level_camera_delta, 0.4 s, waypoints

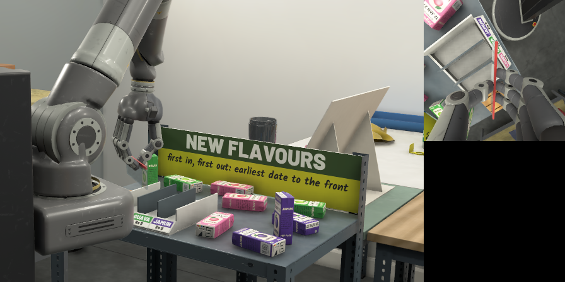R -182 408 1766, -7 100 -4, -93 -8 -36, 0, tips 0 -12 175, 30 9 178, 0 10 178, -30 10 178. Base. Camera 560, 1 20 98, 100 -3 0

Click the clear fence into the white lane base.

R527506444498440503500t500522489i500488495m500489496r500489496 B500500500
